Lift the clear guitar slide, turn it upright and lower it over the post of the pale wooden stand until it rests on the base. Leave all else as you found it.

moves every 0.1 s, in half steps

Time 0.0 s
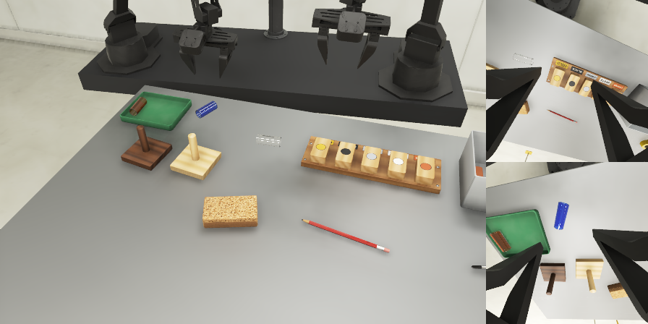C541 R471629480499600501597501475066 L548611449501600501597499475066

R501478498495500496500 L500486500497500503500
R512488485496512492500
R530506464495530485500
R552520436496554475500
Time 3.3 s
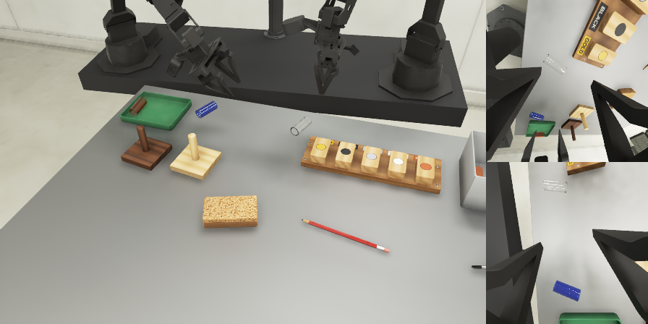C541 R485630469560579485472502404066 L538629455488598482467478408066

R411426562 L471546517463628485500
R412436558 L471558517462628480500
R418442552 L471562515461628478500
R427448546 L474564514461626473500
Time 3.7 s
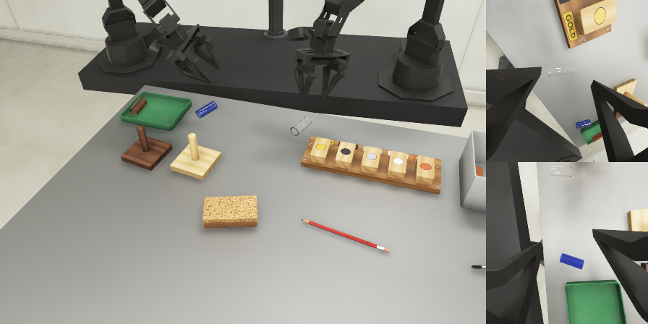C541 R472626478560578485472503404066 L534638457482595473415471457066

R438452538 L475558510459624473500
R450458529 L478550507455624472500
R466462520 L482540504454624469500
R481466512 L484532503452618468500
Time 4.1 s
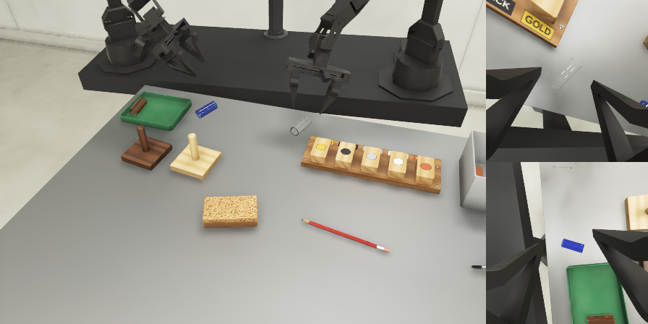C541 R464624482561578484472502404066 L531647459476591466405485526066

L489522502461596473500
L491514501471568481500
L494508500483540488500
hold
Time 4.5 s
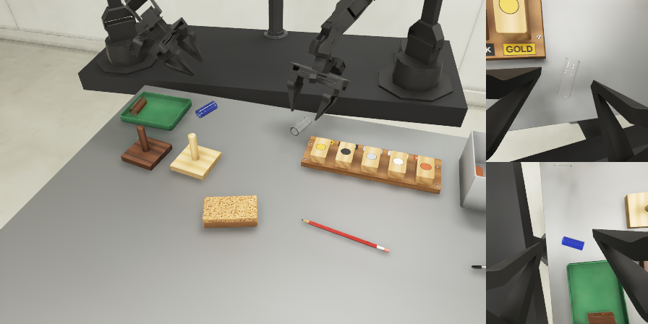C541 R463624483561578484472502404066 L529650459472588462425504566066

hold
hold
hold
L491518501499502504490
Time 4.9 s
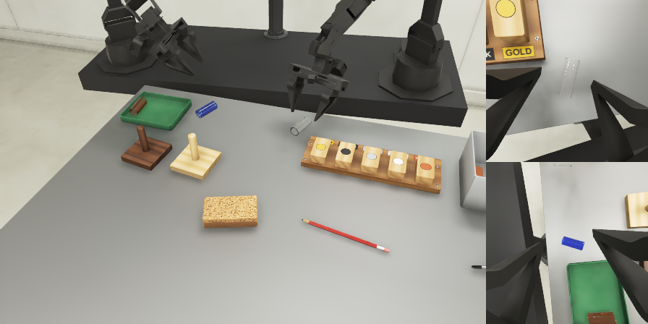C541 R463624483561578484472502404066 L529650459472588462427506568066

L487536502498504506480
L485550499498504506500
L488550498499504504494
L491538497
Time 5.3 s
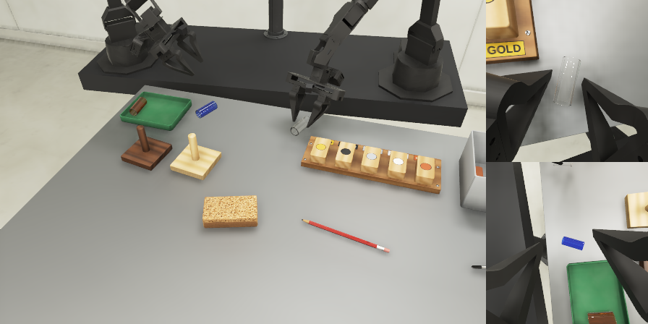C541 R463624483561578484472502404066 L528657458470587461427505569040

L495526496
L497514497499502502500
hold
hold
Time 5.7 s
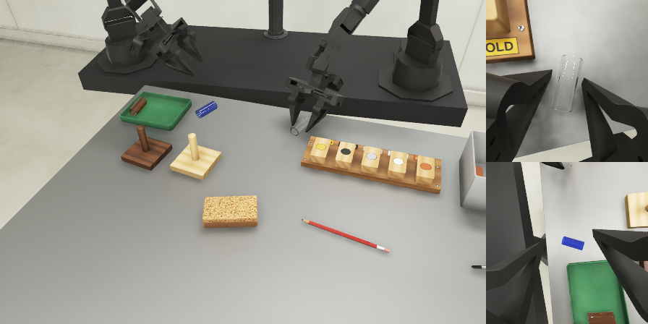C541 R463624483561578484472502404066 L527659458469587462428505569040

L501500498499500502460
hold
hold
L500500500500500500500
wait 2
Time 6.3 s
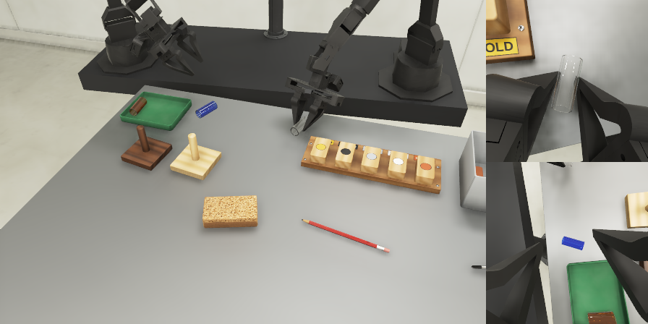C541 R463624483561578484472502404066 L527659458469587461428505569024

L488440492499496508500
L476384485500488517500
L452336475509470535500
L426312463518452551500
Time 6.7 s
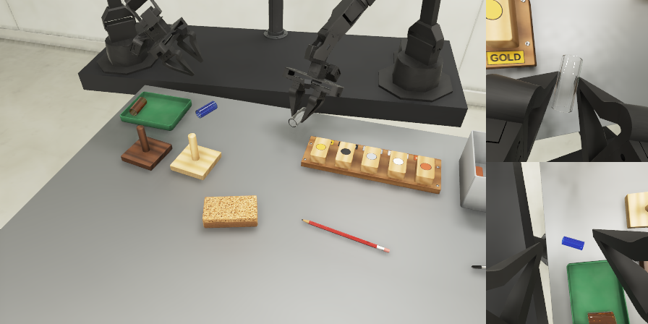C541 R463624483561578484472502404066 L524649457467586462423498563024

L407342457529438557500
L396382453538434556500
L386406450542434555500
L383432446545436552500
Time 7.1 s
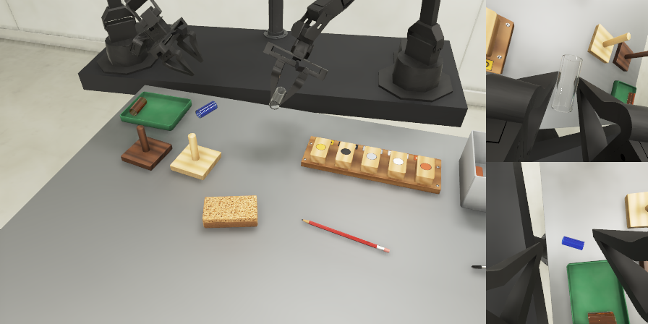C541 R463624483561578484472502404066 L509632450456583465411465530024

L383440446547436553500
L385446447549436553500
L391456449551438554500
L394464450554440553500
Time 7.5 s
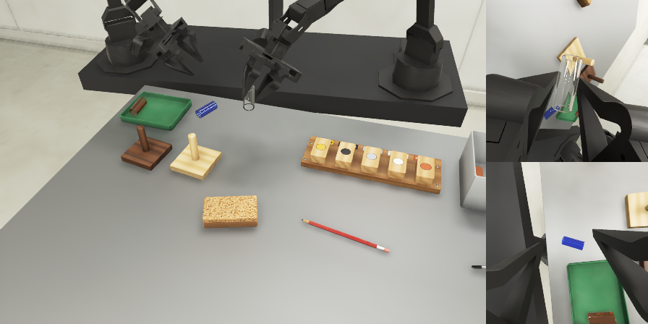C541 R463624483561578484472502404066 L492626443445578470421440487024

L400470452554442553500
L405474456556444551500
L412480461559446550500
L420484463561446551500
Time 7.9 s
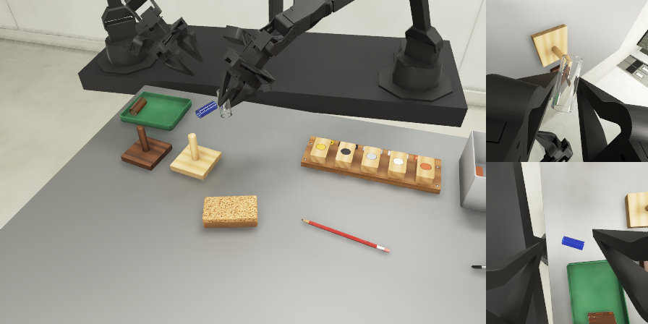C541 R463624483561578484472502404066 L478626437435572475448434446024

L427486466563448550500
L435488469566448548500
L443490474566452547500
L453492477569452545500
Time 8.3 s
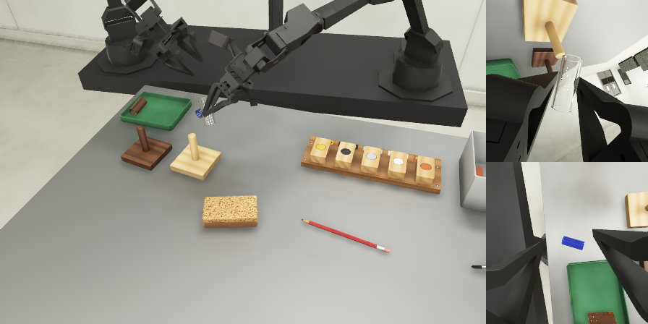C541 R463624483561578484472502404066 L469628433426564480481452414024

L464496481572454542500
L471498486571458540500
L479494488558466533500
L484486490542476525500
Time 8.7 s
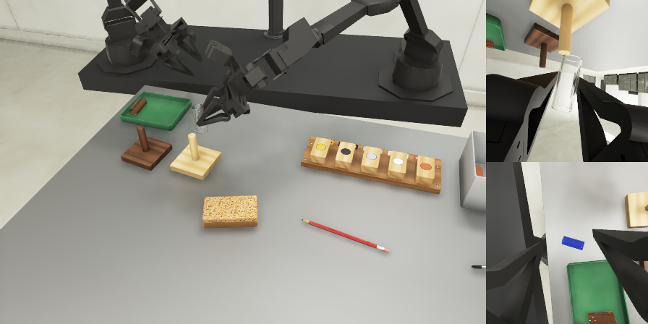C541 R463624483561578484472502404066 L465631432419557486507485401024

L490482492524486517500
hold
L498478495504496508500
hold
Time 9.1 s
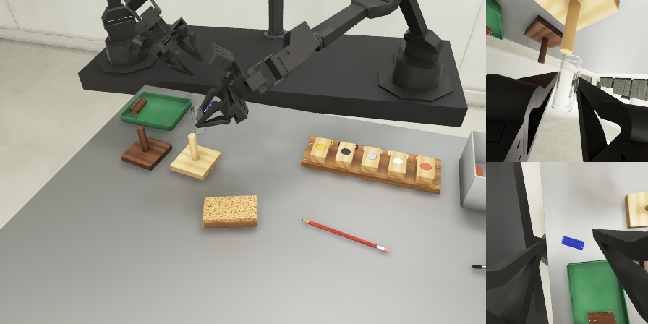C541 R463624483561578484472502404066 L464631432417555487511493401024

hold
hold
L487480500500498506500
L477480505502500507500
L468482508503500510500
